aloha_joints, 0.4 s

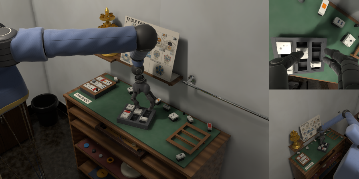R joints 91 41 -127 93 -59 -9 -147, 770 -391 97, 5 -16 -99, 31 -94 17, 63, tips 0 -46 177, 15 40 178, -15 40 178. Torso joints 913. Base. Camera -387 -1336 1238, 62 55 -56, 66 -75 -1
[1.597, 0.717, -2.220, 1.616, -1.035, -0.156, -2.560, 0.42, 0.000, -0.046, 0.177, 0.015, 0.040, 0.178, -0.015, 0.040, 0.178, 0.913, 0.000, 0.000, 0.000]

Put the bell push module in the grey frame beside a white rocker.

[1.538, 0.864, -2.086, 1.646, -1.103, -0.206, -2.112, 0.41, 0.000, -0.044, 0.177, 0.015, 0.042, 0.178, -0.015, 0.042, 0.178, 0.914, 0.000, 0.000, 0.001]
